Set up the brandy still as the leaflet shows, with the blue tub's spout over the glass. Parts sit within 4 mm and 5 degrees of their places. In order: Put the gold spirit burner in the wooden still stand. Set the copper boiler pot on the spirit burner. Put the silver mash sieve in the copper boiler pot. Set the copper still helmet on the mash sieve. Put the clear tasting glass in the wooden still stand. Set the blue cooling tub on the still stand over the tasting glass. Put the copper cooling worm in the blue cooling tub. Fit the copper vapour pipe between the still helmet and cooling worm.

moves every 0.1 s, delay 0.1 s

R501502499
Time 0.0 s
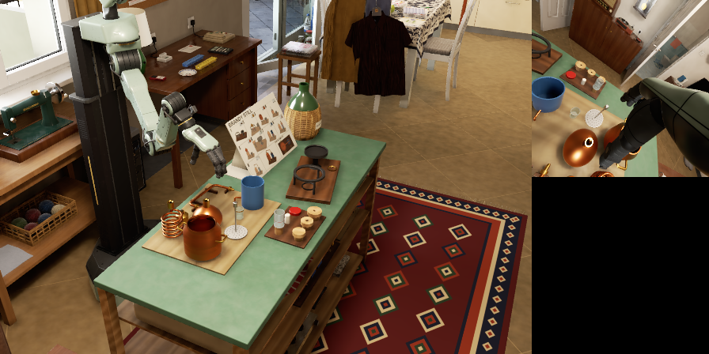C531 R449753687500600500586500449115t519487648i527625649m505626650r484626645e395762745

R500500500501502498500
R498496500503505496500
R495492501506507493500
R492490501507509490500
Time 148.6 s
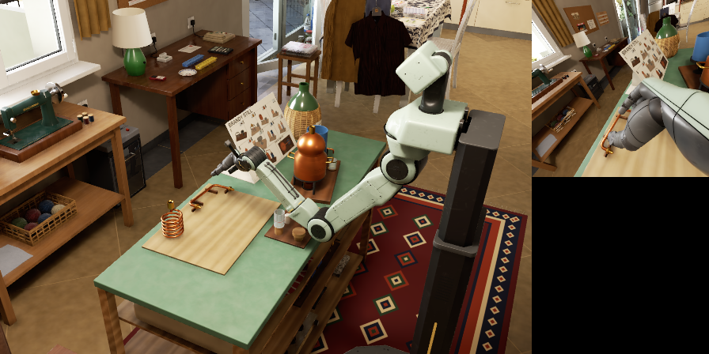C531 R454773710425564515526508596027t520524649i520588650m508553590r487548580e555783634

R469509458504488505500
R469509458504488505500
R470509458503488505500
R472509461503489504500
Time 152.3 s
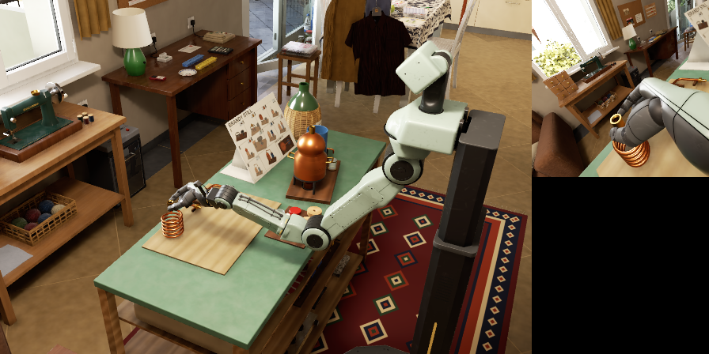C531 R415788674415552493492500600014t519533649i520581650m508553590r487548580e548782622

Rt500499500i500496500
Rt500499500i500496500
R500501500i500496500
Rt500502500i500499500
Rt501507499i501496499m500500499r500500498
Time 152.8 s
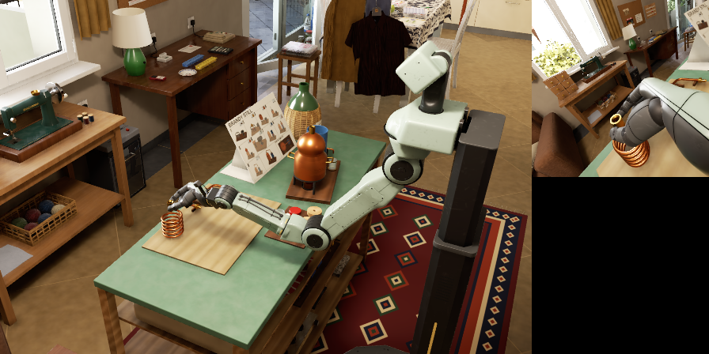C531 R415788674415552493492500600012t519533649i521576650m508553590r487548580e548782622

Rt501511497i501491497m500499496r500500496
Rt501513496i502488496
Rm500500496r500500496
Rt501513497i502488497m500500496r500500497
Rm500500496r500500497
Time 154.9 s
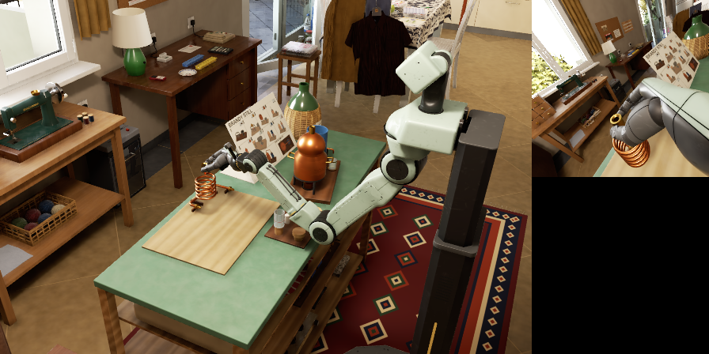C531 R447764707415553509510501599010t520536649i521575650m508554575r487552567e557784633

R533480533500506500500
R533479533500506500500
R534479533500506499500
R534478532500506499500
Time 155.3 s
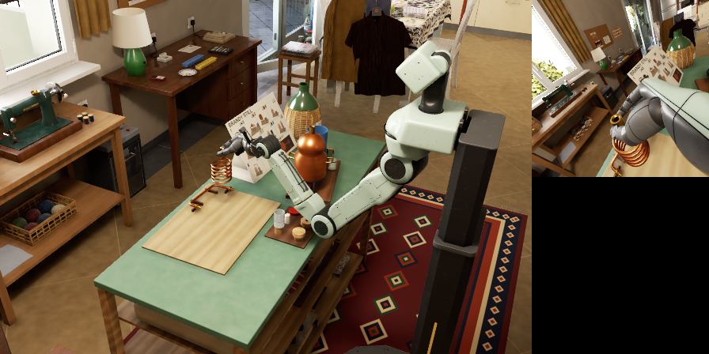C531 R464753724417553517521501598010t520536649i521575650m508554575r487552567e559782643

R533478532500506500500
R533478532500506500500
R534479533500506500500
R534479532501506500500
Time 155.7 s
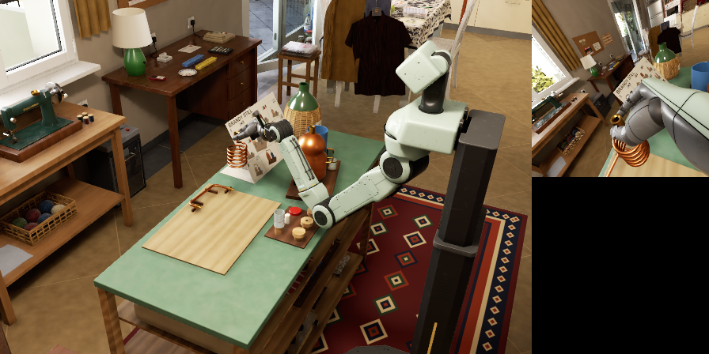C531 R478744737419553523528501596010t519536649i521575650m508554575r487552567e561779650

R535481532501507500500
R536482532500507500500
R537484532500506500500
R538487531500506499500
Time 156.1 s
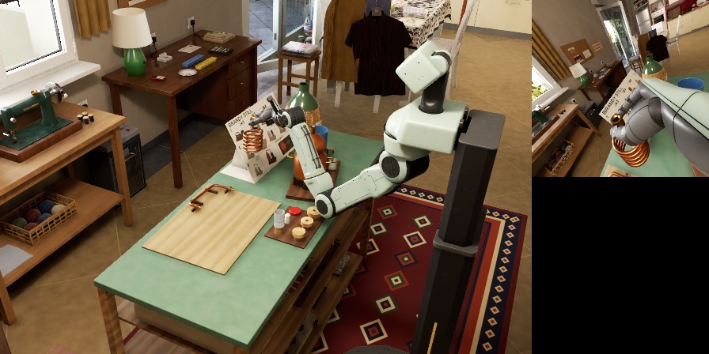C531 R493736752421553531537501593010t520536649i521575650m508554575r487552567e564774659

R539489531500506500500
R540490530500506500500
R541492529500507500500
R542494529500507500500
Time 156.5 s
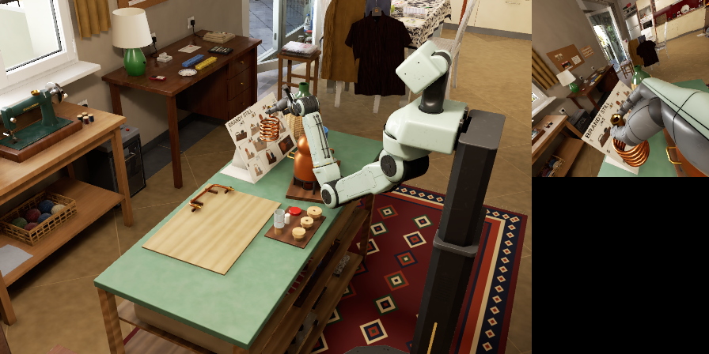C531 R511730766424553538545501589010t520536649i521575650m508554575r487552567e570770668

R542497529500506500500
R542498529501506500500
R543501528501506500500
R544503527500507500500
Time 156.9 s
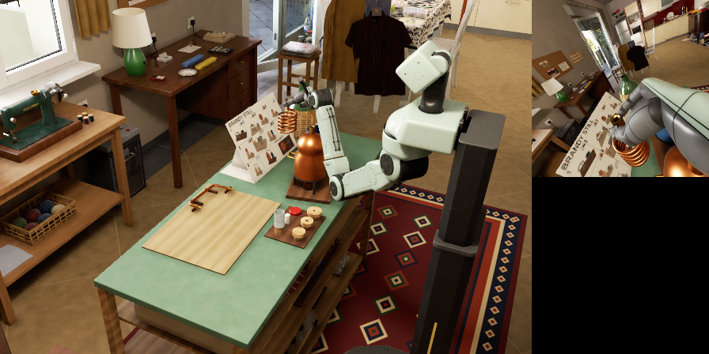C531 R530728780428553545553501585010t520536649i521575650m508554575r487552567e578767675

R543505525500507500500
R541506523500506500500
R536506520500505499500
R530505517501504499500
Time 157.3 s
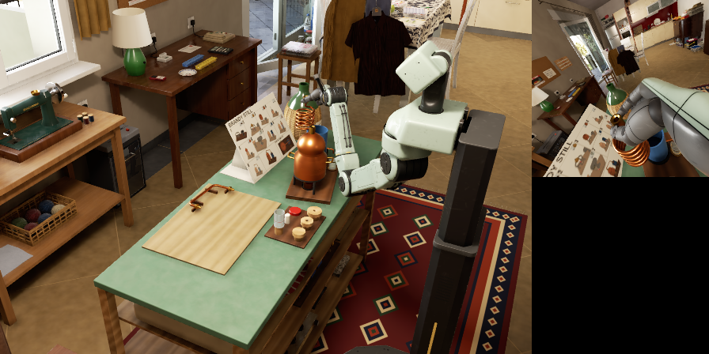C531 R550730792433553551561501579010t520536649i521575650m508554575r487552567e586766679

R524504513501504500500
R518504509
R512502506500502500500
R508502504
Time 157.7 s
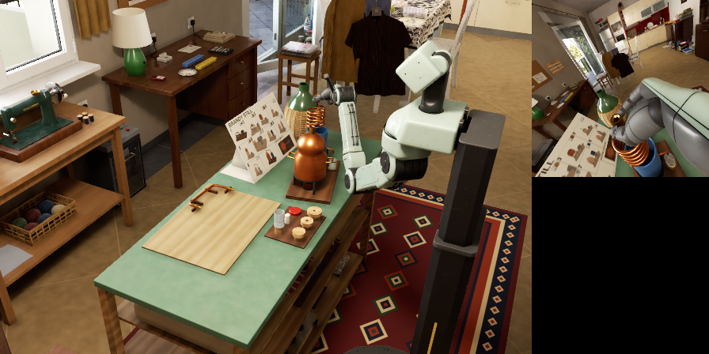C531 R562732799435553555565501576010t520536649i521575650m508554575r487552567e592765681

R504501502500501500500
hold
hold
hold
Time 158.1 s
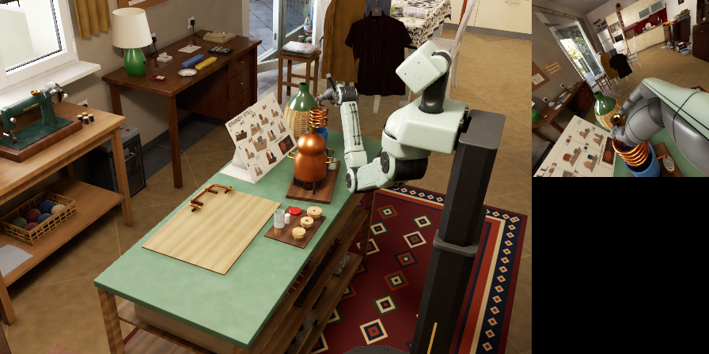C531 R563733800436554555566501575010t519536649i521575650m508554575r487552567e592765681

hold
R499506499
R499512499
R499514499
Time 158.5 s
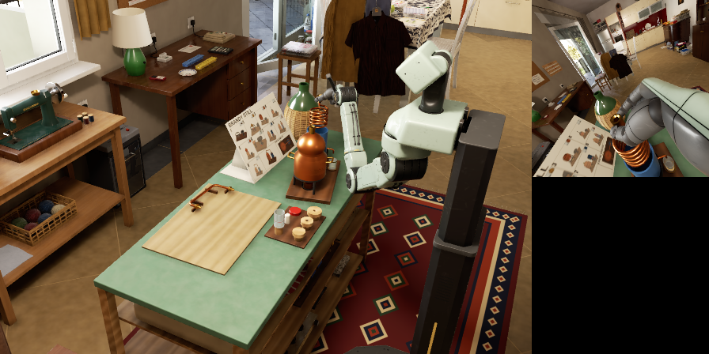C531 R563734799436554555566501575010t519536649i521575650m508554575r487552567e592765681

R500512499
R500514499
R500517500
R500520500
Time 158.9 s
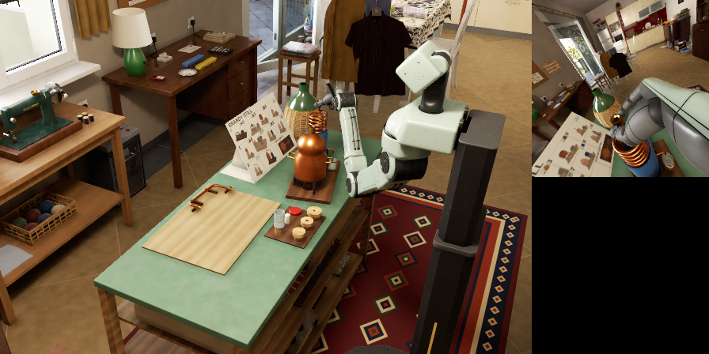C531 R563740799436554555566501575010t519536649i521575650m508554575r487552567e593768678

R500523499
R501525499
R501524500
R500525500
